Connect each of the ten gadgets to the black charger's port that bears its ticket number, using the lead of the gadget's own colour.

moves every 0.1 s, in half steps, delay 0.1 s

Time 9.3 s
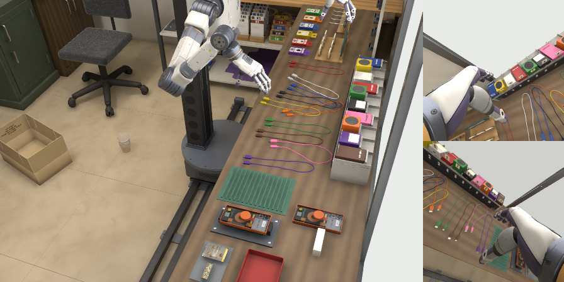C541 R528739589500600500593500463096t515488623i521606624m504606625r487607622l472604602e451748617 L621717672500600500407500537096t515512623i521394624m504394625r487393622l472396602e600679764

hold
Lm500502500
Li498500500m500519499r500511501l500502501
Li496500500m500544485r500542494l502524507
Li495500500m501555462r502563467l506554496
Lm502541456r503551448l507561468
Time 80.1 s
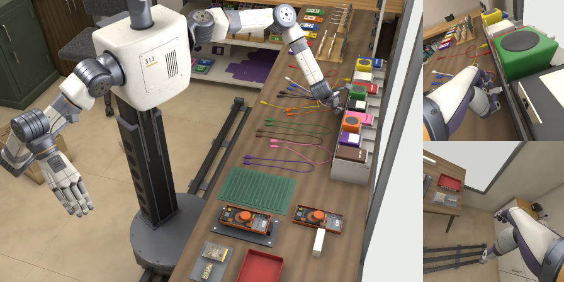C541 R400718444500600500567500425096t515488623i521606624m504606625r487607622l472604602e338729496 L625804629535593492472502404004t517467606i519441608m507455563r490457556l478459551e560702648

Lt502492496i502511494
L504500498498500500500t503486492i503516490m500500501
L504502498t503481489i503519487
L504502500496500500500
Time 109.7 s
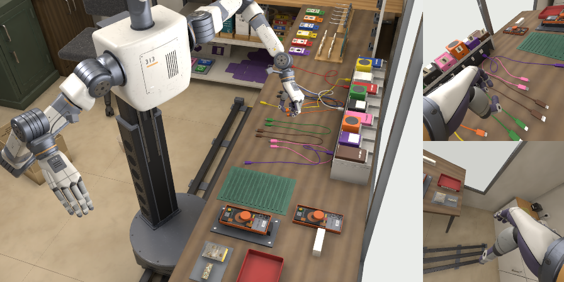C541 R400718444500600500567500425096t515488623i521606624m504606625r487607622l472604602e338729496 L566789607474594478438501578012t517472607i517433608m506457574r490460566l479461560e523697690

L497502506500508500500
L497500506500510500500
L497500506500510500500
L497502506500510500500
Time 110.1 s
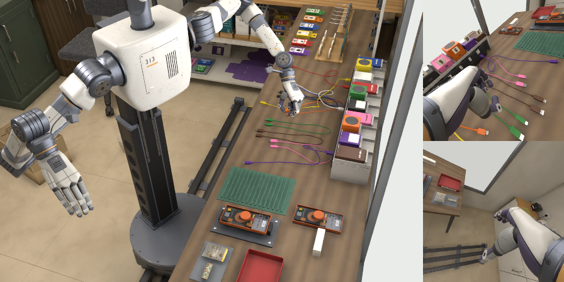C541 R400718444500600500566500425096t515488623i521606624m504606625r487607622l472604602e338729496 L565790609473594480443501582012t517472607i517433608m506457574r490460566l479461560e522700690

L497502506500510500500
L493504513500520502500
L483512530500548502500
L476522544500572500500
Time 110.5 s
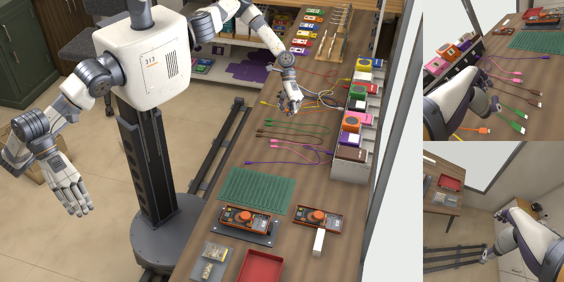C541 R400718444500600500567500425096t515488623i521606624m504606625r487607622l472604602e338729496 L563790611470594484454501589012t517472607i517433608m506457574r490460566l479461560e521701690

L474528549500582500500e559484468
L478534542502576500500e599444445
L483538530502564500500
L488538517500550500500
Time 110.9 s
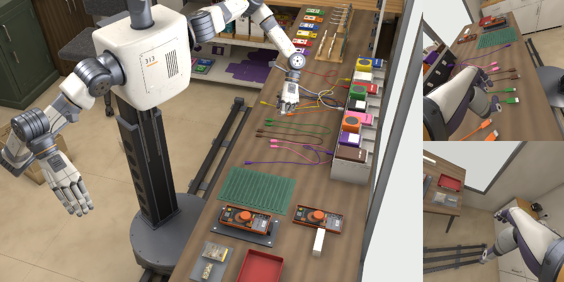C541 R400718444500600500567500425096t515488623i521606624m504606625r487607622l472604602e338729496 L558797621466594502507500600012t517472607i517433608m506457574r490460566l479461560e532699684

L493532511500534500500
L497524506500522500500
L498512502
hold
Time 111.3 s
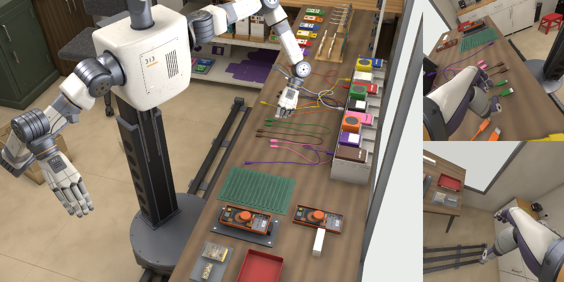C541 R400718444500600500567500425096t515488623i521606624m504606625r487607622l472604602e338729496 L557803623467594509529500596012t517472607i517433608m506457574r490460566l479461560e546693672

L500500500
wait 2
L486514503
L472526507500502500500
L470532507
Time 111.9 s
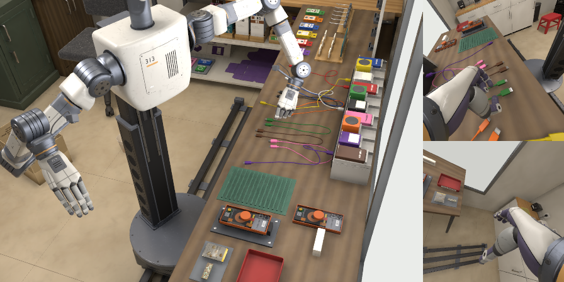C541 R400718444500600500567500425096t515488623i521606624m504606625r487607622l472604602e338729496 L556804623467594509529500596012t517472607i517433608m506457574r490460566l479461560e547693671

L478528504
L488522503
L494516503e505506491
L498510502e502506496
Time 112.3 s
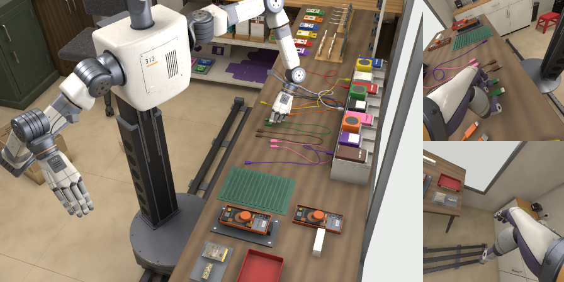C541 R400718444500600500566500425096t515488623i521606624m504606625r487607622l472604602e338729496 L551810624468594510530500595012t517472607i517433608m506457574r490460566l479461560e550694667

L500506504e500504498
L503504506e498500500
L503502510e498502502
L505502512e496500502
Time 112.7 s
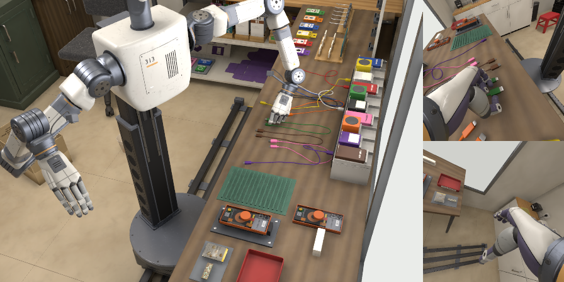C541 R400718444500600500566500425096t515488623i521606624m504606625r487607622l472604602e338729496 L551811625468594509530501595012t517472607i517434607m506457574r490460566l479461560e551694667

L505502514e496500502
L505502514i500501500e496500502
L503502514e496500502
L503504508e500502498
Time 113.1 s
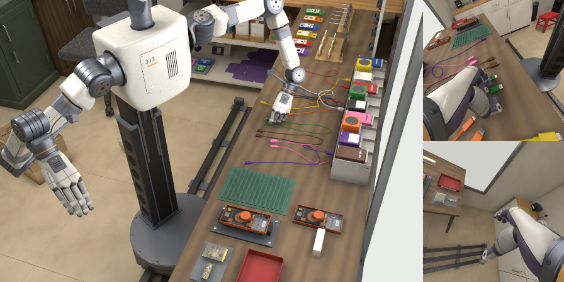C541 R400718444500600500566500425096t515488623i521606624m504606625r487607622l472604602e338729496 L552811627468594510530501595012t517472607i517433608m506457574r490460566l479461560e550695667

L502508504e502502496
L500510500e501506494
L500508500
hold
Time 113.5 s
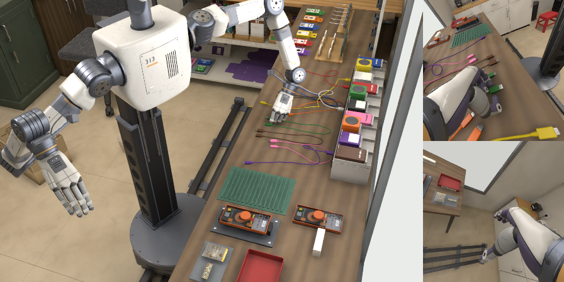C541 R400718444500600500567500425096t515488623i521606624m504606625r487607622l472604602e338729496 L552812629468594510530500596012t517473606i517434608m506457574r490460566l479461560e550695667

hold
hold
Lt500495500i501505500
hold
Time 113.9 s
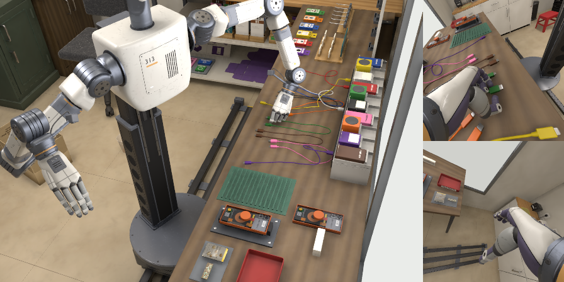C541 R400718444500600500567500425096t515488623i521606624m504606625r487607622l472604602e338729496 L552812629468594510530500596012t518473606i517434608m506457574r490460566l479461560e550695667

hold
L500502498i500505500
hold
Lt500501500i499500500
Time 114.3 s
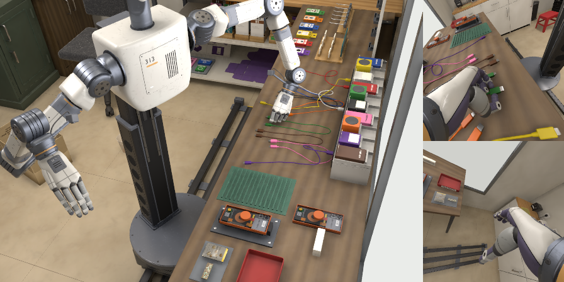C541 R400718444500600500566500425096t515488623i521606624m504606625r487607622l472604602e338729496 L552812628468594510530500596005t518468606i518440608m506457574r490460566l479461560e550695667

L500504500t500499499i500502499r500500499l500500499
Lt500496498i501504498m500500497r500500497l501500497
Lt500494497i501506497
Lt500495498m500500497r500500497l501499497
Lt500493498i501508497m500500497r500500497l501500497
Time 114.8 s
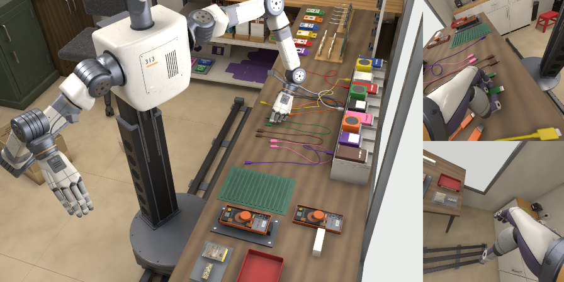C541 R400718444500600500566500425096t515488623i521606624m504606625r487607622l472604602e338729496 L552812628468594510530500596004t518467605i518440607m506457571r490460563l479461557e550696667

Lm500500497l500500498
L498504502m500500497r500500497l500500498
Lm500500497r500500497l500500498
L500504502
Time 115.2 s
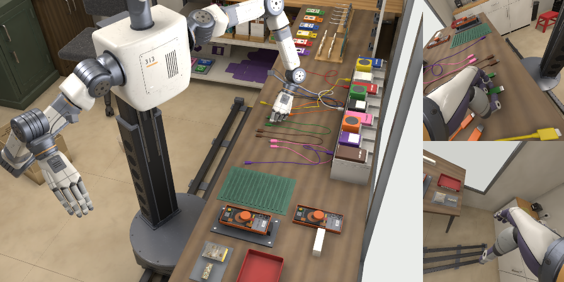C541 R400718444500600500566500425096t515488623i521606624m504606625r487607622l472604602e338729496 L552812628468594510530500596003t518467606i518440608m506457568r490460560l479461554e550696667

Lm500500497r500499498l500499498
hold
hold
L500498500m500499498r499499499l500499499
L500492502
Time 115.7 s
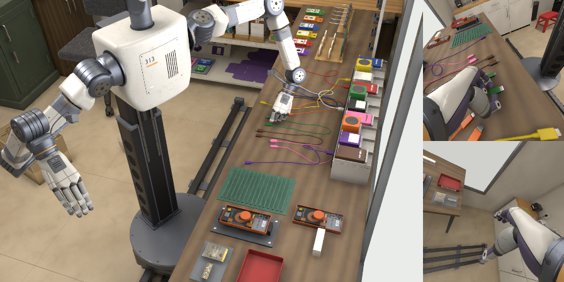C541 R400718444500600500566500425096t515488623i521606624m504606625r487607622l472604602e338729496 L552812628468594510530500596003t518467606i518440608m506457564r491459557l479460552e550696667

L498484500t500495497i501507496m500499499r499499499l500499499
L498476500500498500500t500497498i501505498r500499499
L500470500500492500500t500498499i501504498m500499501r500499500
L504468500500482500500m500500501l501500501
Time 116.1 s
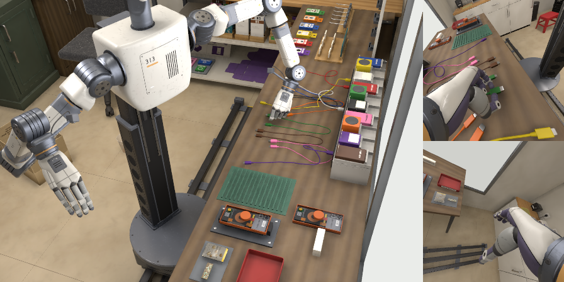C541 R400718444500600500566500425096t515488623i521606624m504606625r487607622l472604602e338729496 L552809628468594509529500596004t518467606i518440608m506456563r490458556l478458551e548694669

Re500500500 L510462497500468500500m500500502r500500501e471472533
L516458495500454500500r500500501e465466535
L522458494500438500500e458466540
L531462489498426500500e454472540
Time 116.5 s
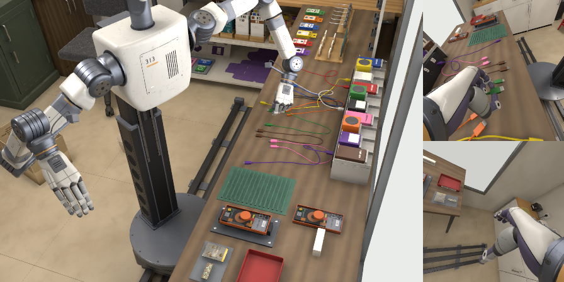C541 R400718444500600500566500425096t515488623i521606624m504606625r487607622l472604602e338729496 L554800628466594501503500600004t518467606i518440608m506455565r490458557l479458552e542688676

L535470489498416500500e451476539
L539478486500414500500e451484537
L539486486500414500500e451496535
L539492484500418498500t500497498i501505497m500500499
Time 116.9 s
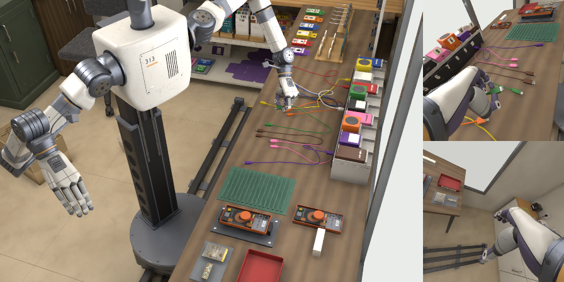C541 R400718444500600500566500425096t515488623i521606624m504606625r487607622l472604602e338729496 L562795624471594481446500584004t518467606i518440608m506455565r490458558l479458552e532683684

L541496484500418498500t500496498i501506497r500499499
L543498482500416498500t500495497i501507496m500500498l500500499
L543502482500416500500
L540506480500420500500t500494497i502508496r500500499e457588512
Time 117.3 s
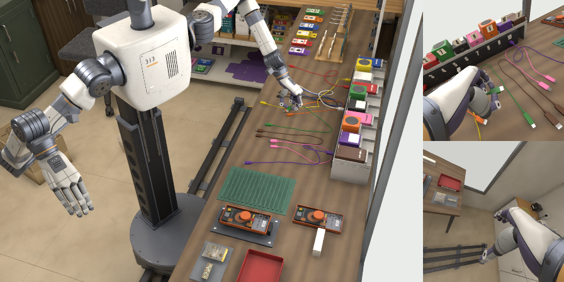C541 R400718444500600500567500425096t515488623i521606624m504606625r487607622l472604602e338729496 L571794620487594468408501539004t518467606i518440608m506455563r490457557l479458552e521690691

L535504485502436500500i502508496e515536489
L529502487502454498500e558486475
L523504490502464498500t500495497i501507496e571470467
L521504490500466498500t500496498i500506497m500499500e569474464
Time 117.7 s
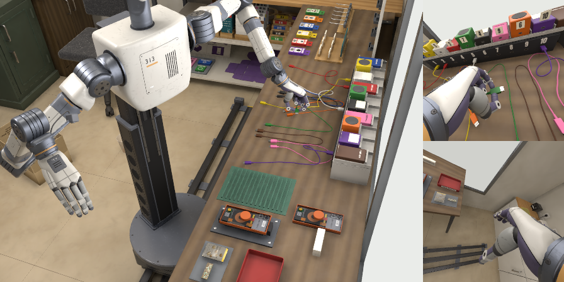C541 R400718444500600500566500425096t515488623i521606624m504606625r487607622l472604602e338729496 L578795617501594466400501498004t518467606i519440608m506455563r490457556l478458551e521698691

L521504490500464498500t500498499i500504498e570478457
L531506485500448500500m500500501l500500501e596482429
L544512478500430500500r500500501e619484397
L556516471502420500500m500501502e617496375
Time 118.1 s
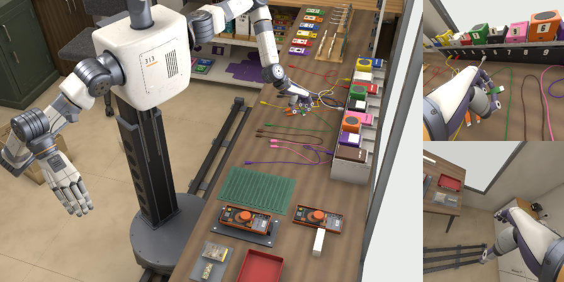C541 R400718444500600500567500425096t515488623i521606624m504606625r487607622l472604602e338729496 L584796615513594468406501466004t518467606i518440608m506455563r490457556l478458551e537694681

Re500502500 L558518471502418500500t500497498i501505497m500500501e593516379
L558522471502420500500t500496498i501506497m500500499r500500499e568532391
L554526471500424502500i501507496l500500499e551546399
L552524473500436500500t500495498e534546416
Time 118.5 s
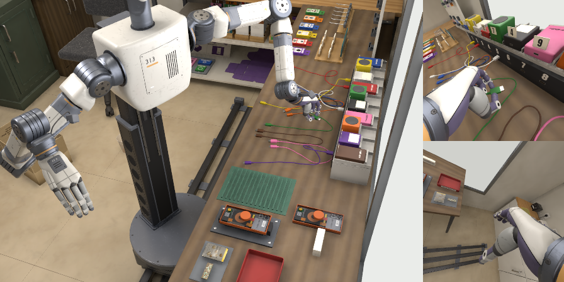C541 R400718444500600500567500425096t515488623i521606624m504606625r487607622l472604602e338729496 L597800609528594480439502421004t518467606i519440608m506455564r490457557l478458552e557696657

L548520475500450500500t500494497i501508495e519546440
L537516483500466500500e510538457
L525512490500478502500t500495497i502507496e505526471
L514506495500488500500t499496498i501506497
